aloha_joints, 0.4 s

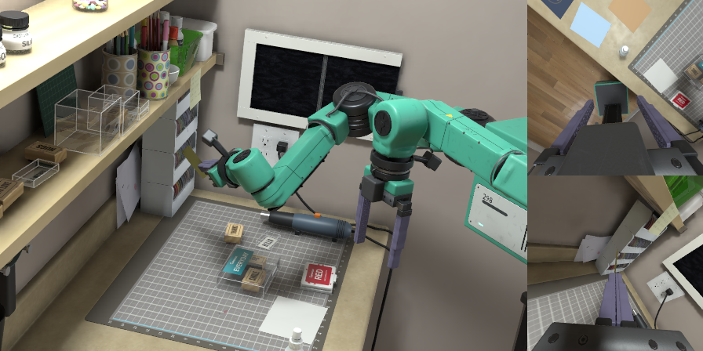R joints 87 73 -110 95 30 -106 -88, 430 -583 225, -10 -92 -38, -87 -11 49, 0. L joints 111 10 -86 100 111 -94 91, 385 -72 288, 0 0 -100, 0 -100 0, 80. Torso joints 776. Camera 1287 887 981, -52 -75 -41, -85 52 10
[1.930, 0.176, -1.499, 1.742, 1.942, -1.638, 1.593, 1.00, 1.512, 1.271, -1.920, 1.666, 0.520, -1.845, -1.534, 0.00, 0.776]

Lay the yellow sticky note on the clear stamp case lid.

[1.930, 0.176, -1.499, 1.742, 1.942, -1.638, 1.593, 1.00, 1.509, 1.377, -1.851, 1.894, 0.720, -1.850, -1.614, 0.00, 0.776]
